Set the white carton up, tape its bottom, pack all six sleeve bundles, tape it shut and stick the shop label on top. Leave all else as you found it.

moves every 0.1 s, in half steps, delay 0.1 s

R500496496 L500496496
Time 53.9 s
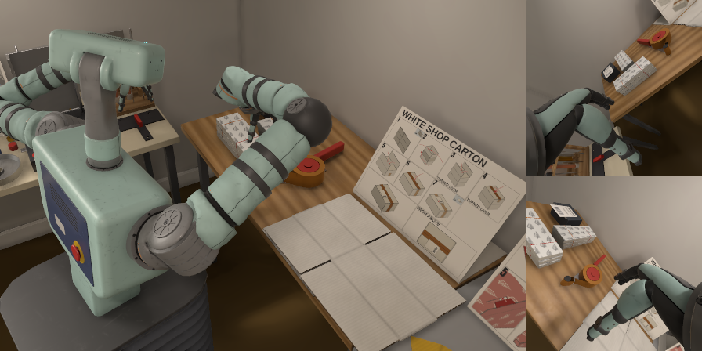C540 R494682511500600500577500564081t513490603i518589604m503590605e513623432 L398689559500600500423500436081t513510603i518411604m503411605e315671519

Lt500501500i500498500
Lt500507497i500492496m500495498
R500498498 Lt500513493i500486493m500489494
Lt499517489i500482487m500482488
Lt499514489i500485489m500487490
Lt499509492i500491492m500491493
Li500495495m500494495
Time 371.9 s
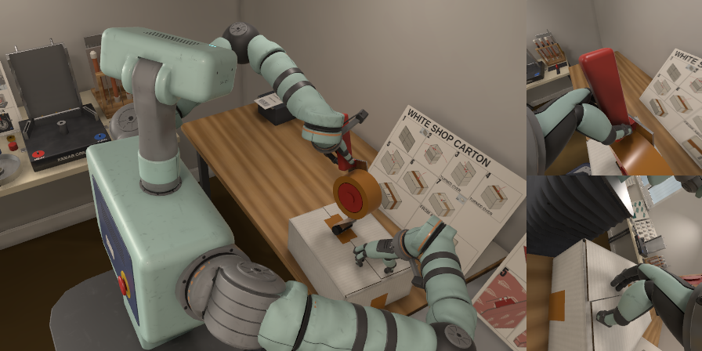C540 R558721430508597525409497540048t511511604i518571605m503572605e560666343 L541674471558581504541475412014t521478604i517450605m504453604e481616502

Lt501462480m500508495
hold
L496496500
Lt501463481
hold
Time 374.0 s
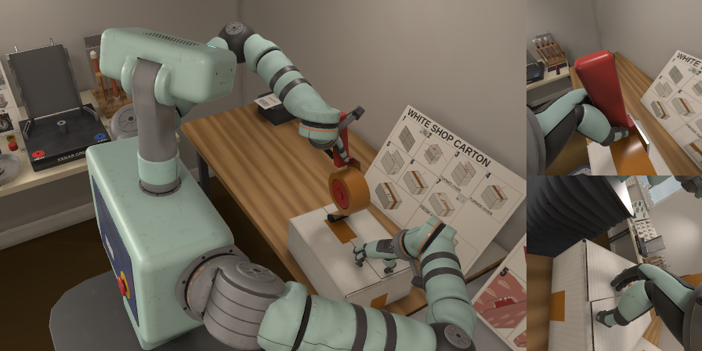C540 R558721430508597525409498540048t511511604i518571605m503572605e560666343 L539674474558581504541475412016t514477604i519450605m503449605e479617505

L490482503
L491482509
L490486515
L488494518
L488502518
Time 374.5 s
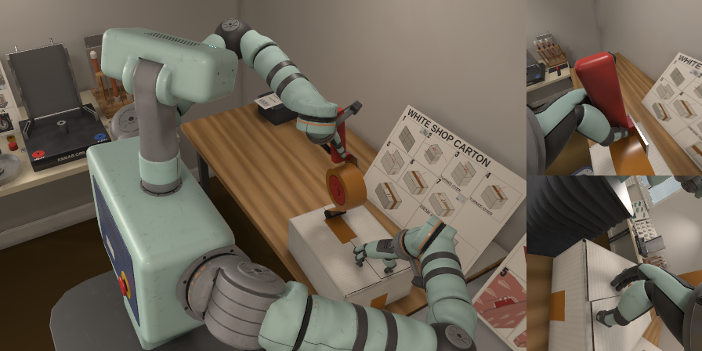C540 R558721430508597525409498540048t511511604i518571605m503572605e560666343 L537672476558581504541475412016t513477604i519450605m503449605e475615507

L491508513
L495512507
hold
L498502498
hold
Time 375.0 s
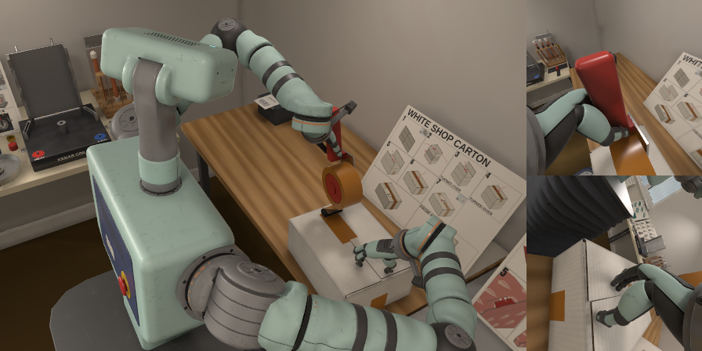C540 R558721430508597525409498540048t511511604i518571605m503572605e560666343 L536674479558581504541475412016t513477604i519450605m503449605e474616509

hold
L496492502
L493482505
L491480509
L489486513
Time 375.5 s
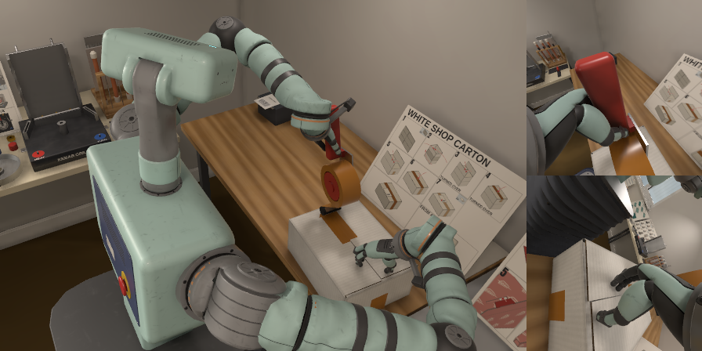C540 R558721430508597525409498540048t511511604i518571605m503572605e560666343 L535672480558581504541475412016t513477604i519450605m503448605e472615509

L488494520
L488502520
L491510513
L495512505
L498506500
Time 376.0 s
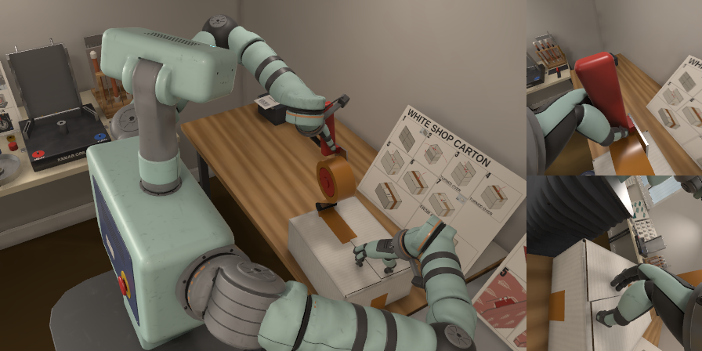C540 R558721430508597525409498540048t511511604i518571605m503572605e560666343 L533674484558581504541475412016t513477604i519450605m503449605e469616512

hold
hold
L498496502498500500500
L495490507496500498500
L490488517489500493500m501516492
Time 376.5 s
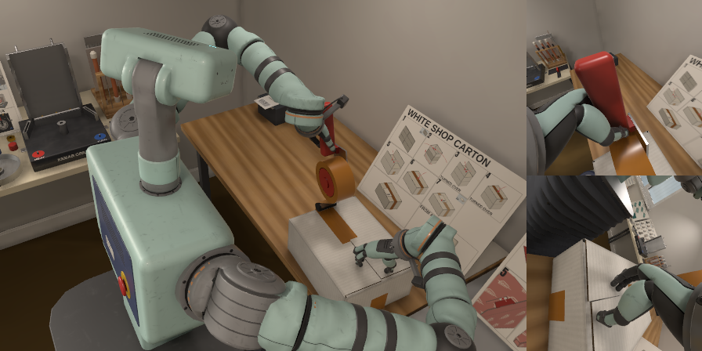C540 R558721430508597525409497540048t511511604i518571605m503572605e560666343 L532673485558581503541474413016t513477604i519450605m503448605e467616513

L483490530481500490500
L473500545472500487500
L467508562464500484500
L463520577455500479500
L460532587449500476500
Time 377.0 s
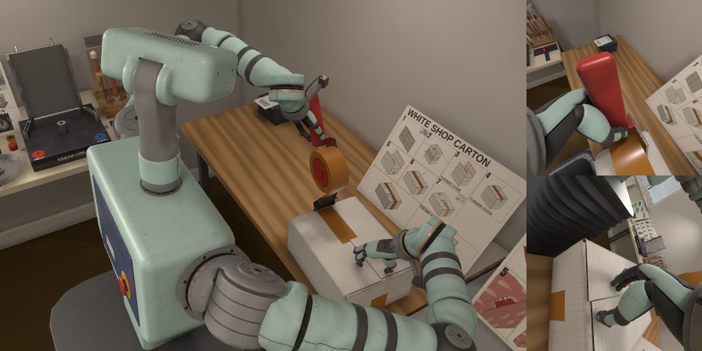C540 R558721430508597525409498540048t511511604i518571605m503572605e560666343 L526676499568570481536445425016t512477604i519450605m501449605e443626527

L458546591445500474500
L460558591440500473500
L464572585440500471500
L469582576442500471500
L475590565442498473500t507463481m504517491
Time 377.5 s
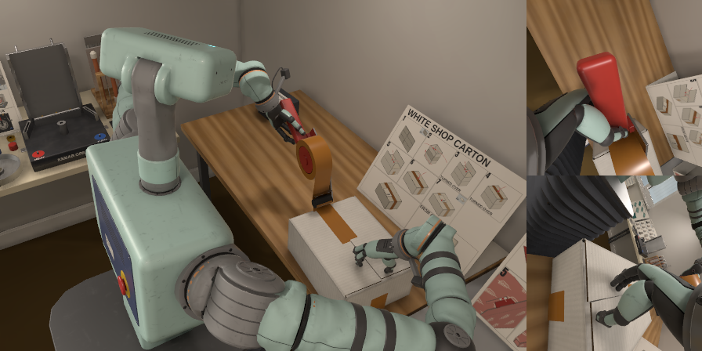C540 R558721430508597525409498540049t512510604i518571605m503572605e560666343 L517691519580537453519410461016t512477604i519450605m501449605e416635528

L480596555446496472500
L485596542451498474500
L489592527455498477500
L493578513463498480500
L498560502472498485500
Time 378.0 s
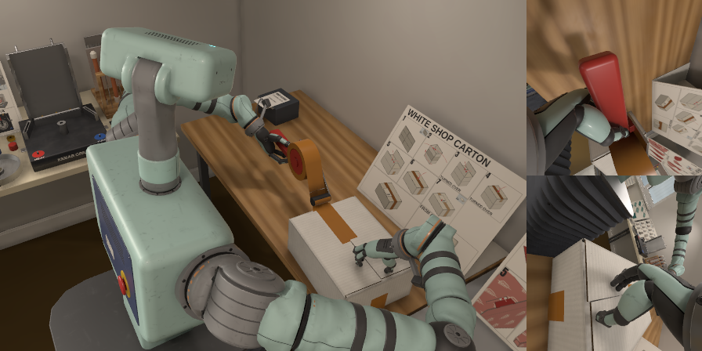C540 R558721430508597524409498540049t512510604i518571605m503572605e560666343 L513717532584492447496400509016t513477604i519450605m500449604e414663528

L502544496479498490500
L501530494485498494500
L503516490491500495500
L506504485496500496500
Lt504463481i498523489m504517491
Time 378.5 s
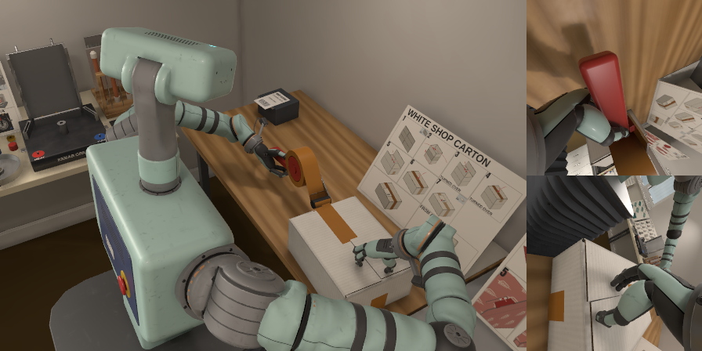C540 R558721430508597525409498540049t512510604i518571605m503572605e560666343 L513725530584480449490403520016t513478604i519450605m500449604e417674525

L501496494498500500500
Lm503516492
Li500522490m498513494
L500496496m496512495
L494500499
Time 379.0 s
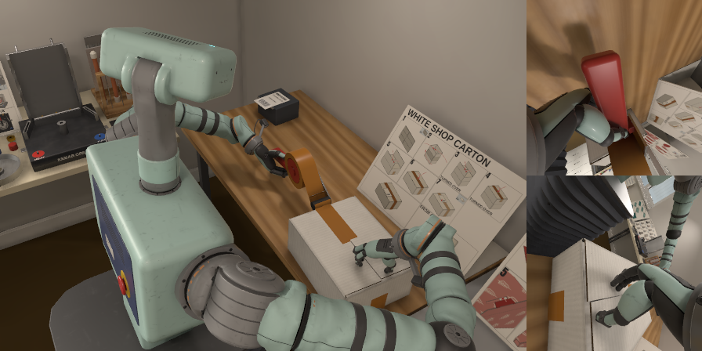C540 R558721430508597524409498540049t512510604i518571605m503572605e560666343 L513725530584480449490403521016t511477604i516449605m505449605e417674525

L490506501t507463481i501521490m499515493
L492504501
L496498500t509463481m500516492
L500496498
L503496494
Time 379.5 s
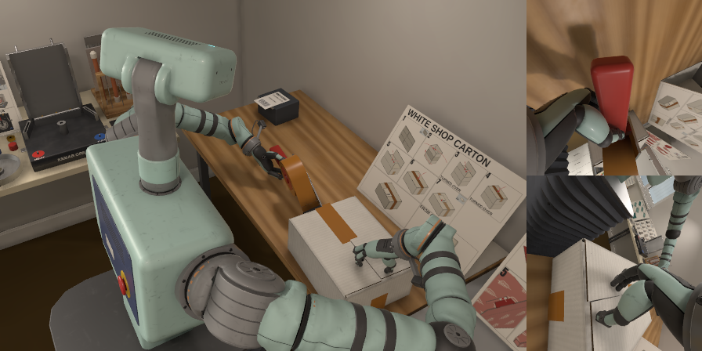C540 R558721430508597525409498540049t512510604i518571605m503572605e560666343 L512727531584481449490403521016t506476603i517450605m502447605e417674525

L505496487t513464481i500521490m503519490
L506494485
L505494487
hold
hold
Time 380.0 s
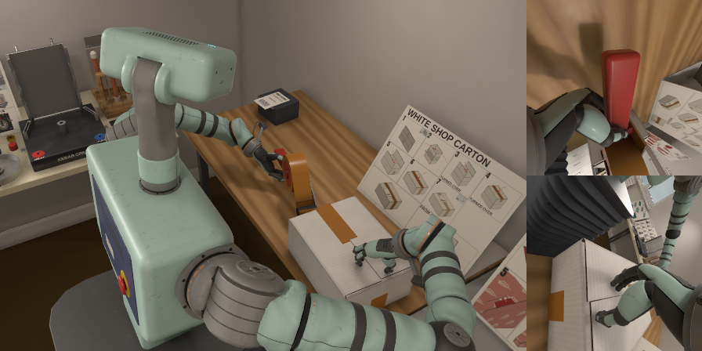C540 R558721430508597524409498540049t512510604i518571605m503572605e560666343 L513727529584481449490403521016t513478604i516450605m499449604e416674525

hold
L499492508
L495488525
L489472542500498502500
L484458550501496506500
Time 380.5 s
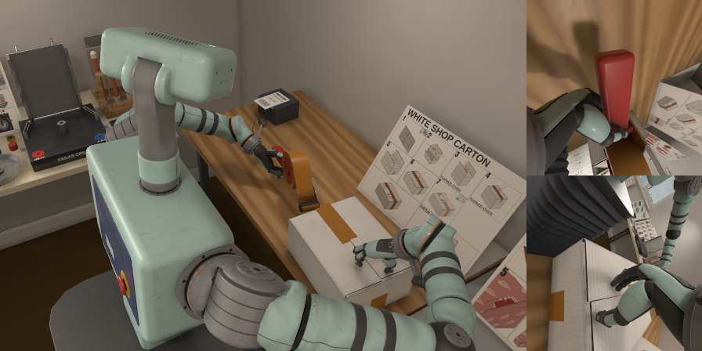C540 R558721430508597525409498540049t512510604i518571605m503572605e560666343 L511725535584482449491402520016t512478604i516450605m500449604e417673526

L482456538489488511500
L486462520476480517500
L484478504462472523500
L481494494452466524500t506462480
L477504491446464524500
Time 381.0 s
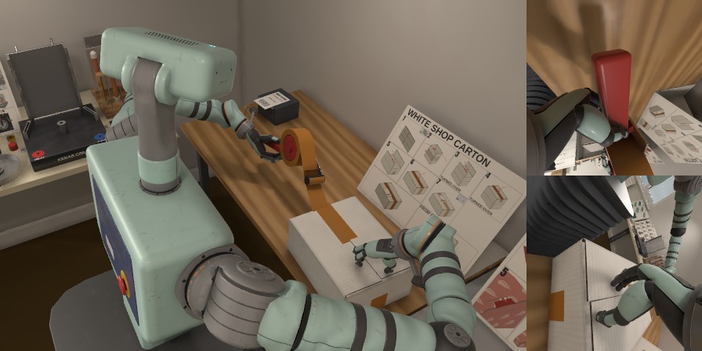C540 R558721430508597525409498540049t512510604i518571605m503572605e560666343 L507719541595488473501410544016t513478604i516450605m500450604e411665527

L471508491446464524500
L469508492448464524500e478478499
L469506492448466524500
L471504491448466522500
L471504491448464522500t501462480m504514492
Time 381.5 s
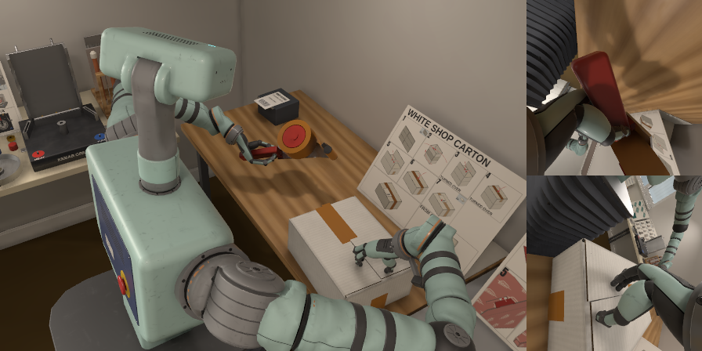C540 R558721430508597525409498540049t512510604i518571605m503572605e560666343 L499722541599508509497443582014t518477604i516449605m500453603e405659526

L471504491448464524500
L475504493450466524500
L477504495450466522500t496462480m502511494
L479504494452466522500m501510495
L481512494454468521500
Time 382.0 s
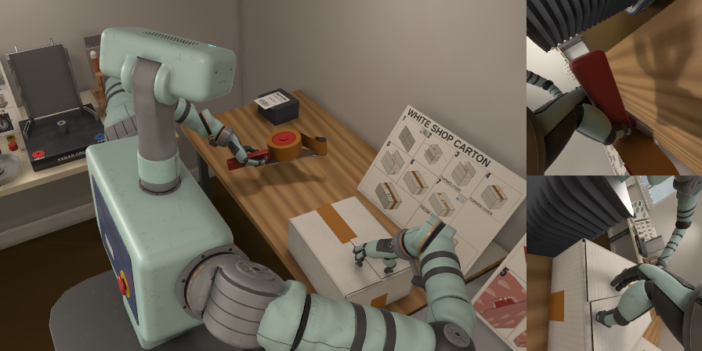C540 R558721430508597525409498540049t512510604i518571605m503572605e560666343 L491726540586541531474484595015t519478604i516449605m504452604e401653525

L485524496462474517500t495462480m500509495
L490546497477484511500
L494562497493492505500t494462480m501510495
L498556498500498500500
L500542498
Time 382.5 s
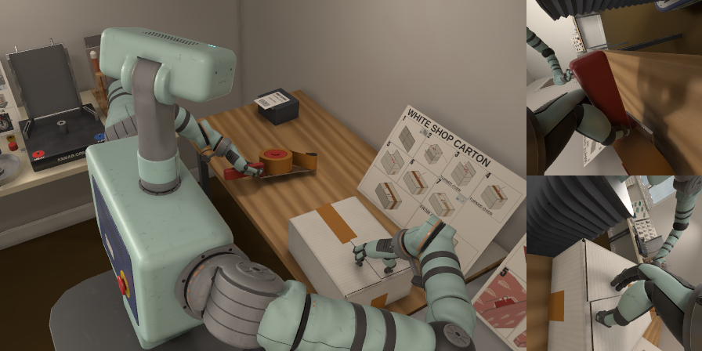C540 R558721430508597524409498540049t512510604i518571605m503572605e560666343 L489740540577556532461501592015t517477604i516449605m504451604e403661525

L500528496
L500518496t498463480i500523489
hold
L500500498t500464481m501514493
hold
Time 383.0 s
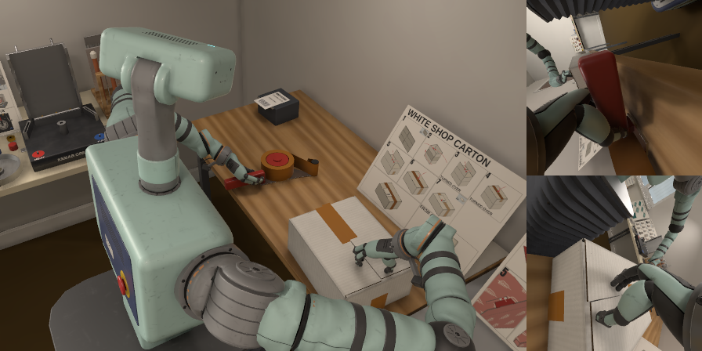C540 R558721430508597525409498540049t512510604i518571605m503572605e560666343 L489746540577555532461501592016t511477604i517449605m504448605e404666525

hold
L500496496500500502500t500471488i499518492m499510495
Lt499490497i500506498m499504499
L500496498t500501500i500499500m499500500
Lt500501500i501499500m500499500
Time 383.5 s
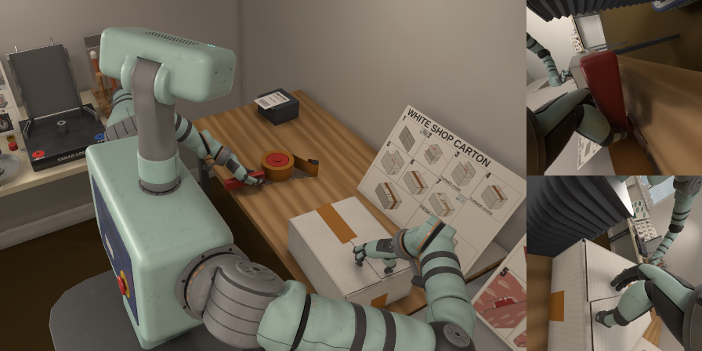C540 R558721430508597525409498540049t512510604i518571605m503572605e560666343 L489746540577555532461501592018t512478604i517448605m505448605e404666525

Lt500501500i500498500m500498500
Lt500501500i500498500m500498500
Lt500504500i500494500m500494500
Lt500508500i500490500m499490500
Lt501506500
Lt501503500m499495500
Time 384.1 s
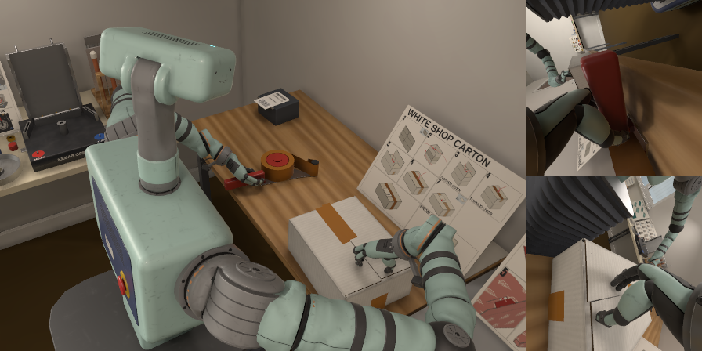C540 R558721430508597525409498540049t512510604i518571605m503572605e560666343 L489746540577555532461500592032t512484604i518440606m505439605e404666525

Lt501500500m499498500
hold
Lm499500500
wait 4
L502496496
hold
hold
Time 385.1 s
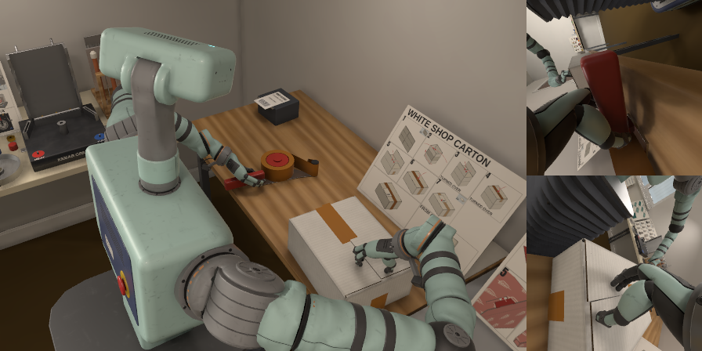C540 R558721430508597525409498540049t512510604i518571605m503572605e560666343 L489746540577555532461500592037t513486604i518436606m503436605e404666525

hold
L500480498t500504500i500495500m500495500
L500460498
L502440498t500504500
L502426498
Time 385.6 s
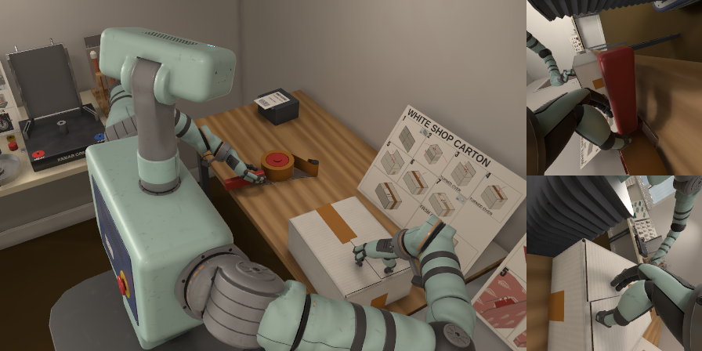C540 R558721430508597525409498540049t512510604i518571605m503572605e560666343 L489740540577555532461500592044t512488604i518432606m503432605e403662525

L500436496
L500454498
L502474498
hold
hold
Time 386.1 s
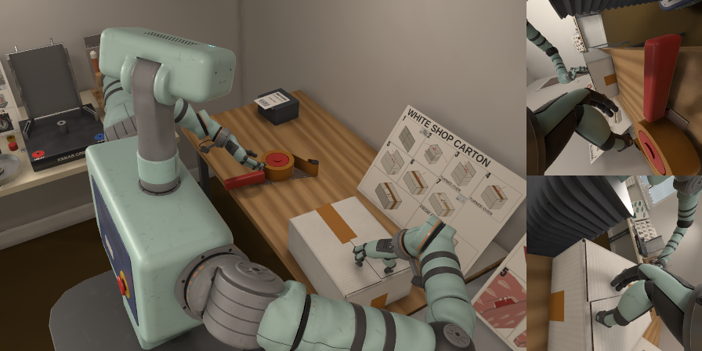C540 R558721430508597525409498540049t512510604i518571605m503572605e560666343 L489728540577555532461500592046t512490604i518431606m503431605e400651525

hold
L500522500t500495500i500505500m500505500e510516503
L500546502502498498500
L498562502i500502500m500501500
L498566500t501484497i500509498m500505498
L500550498t500497500i500504500m500502500
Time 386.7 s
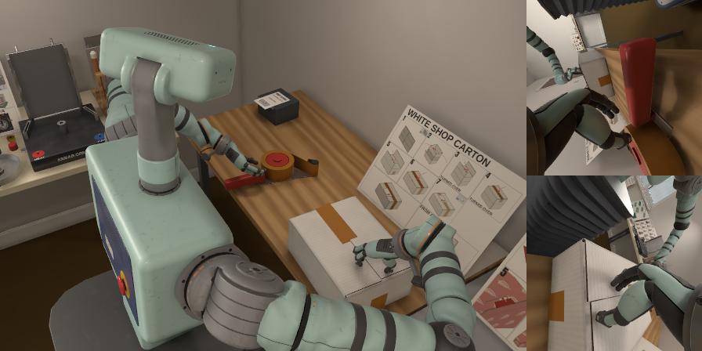C540 R558721430508597525409498540049t512510604i518571605m503572605e560666343 L489739541577554533461500592038t513485604i518435606m503435605e403662525

L500528498t501489498i500509498m500506499
L500510498t500507502i500496501m500499501
Lt500507501
L500496496
Li500498500
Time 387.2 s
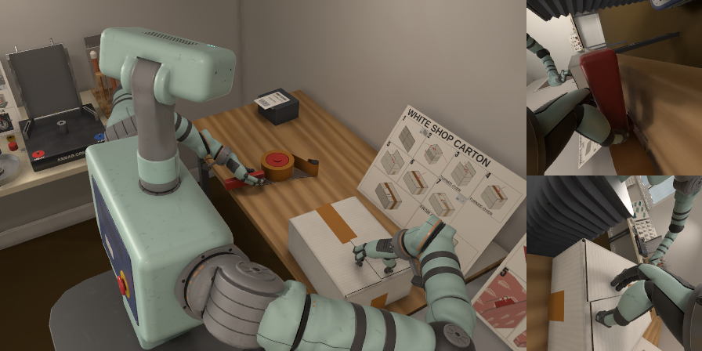C540 R558721430508597525409498540049t512510604i518571605m503572605e560666343 L489746541577554533460500592033t513483605i518437605m503437605e404666525

Lt500496500i500504500m500503500
Lt500494500i500506500m500505500
Lm500505500
Lt500495500i500506500m500505500
Lt500496500i500506500m500505500
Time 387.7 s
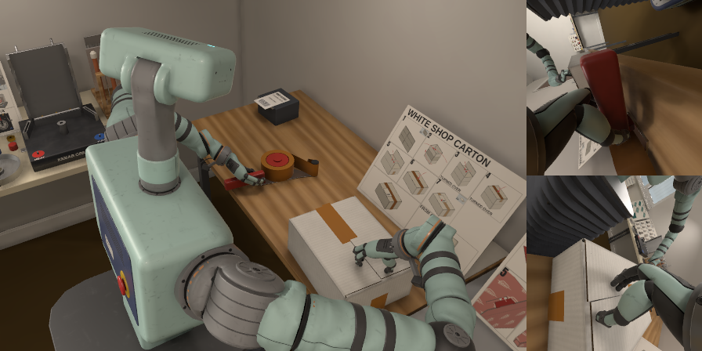C540 R558721430508597525409498540049t512510604i518571605m503572605e560666343 L489745541577554533460500592026t513480605i518442606m503441605e404665525

Lt500496500i500506500m500505500
Lt500501500i500506500m500505500
Lt500499500i500503500m500501500
Lt501484495i500511496m500504498
Lt503469488i499518492m500508496
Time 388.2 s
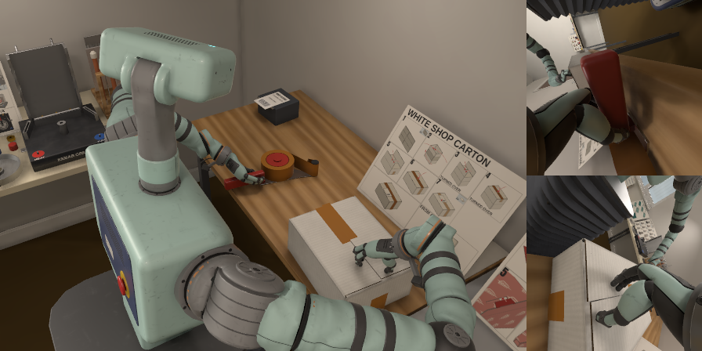C540 R558721430508597525409498540049t512510604i518571605m503572605e560666343 L489745541577554533460500592018t513477605i518448606m503447605e404665525

Lt505461480i499525487m501512494
hold
Lt505462480i499526487m501513494
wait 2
L500480498
L500464498
L503446494506506501500
